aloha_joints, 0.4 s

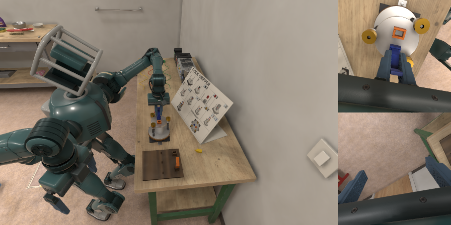R joints 6 131 22 100 -43 105 -157, 317 -361 333, 0 0 -100, 0 100 0, 110. L joints 122 52 -102 122 -66 91 2, 353 187 157, 0 0 -100, -92 -40 0, 14. Torso joints 248. Base. Camera 606 -522 820, -20 73 -66, 96 29 3
[2.137, 0.902, -1.782, 2.135, -1.150, 1.589, 0.043, 0.12, 0.098, 2.278, 0.386, 1.751, -0.757, 1.827, -2.741, 1.00, 0.248, 0.000, 0.000, 0.000]

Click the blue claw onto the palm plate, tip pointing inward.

[2.137, 0.902, -1.782, 2.135, -1.150, 1.589, 0.043, 0.22, 0.098, 2.278, 0.386, 1.752, -0.758, 1.827, -2.741, 1.00, 0.248, 0.000, 0.000, 0.000]
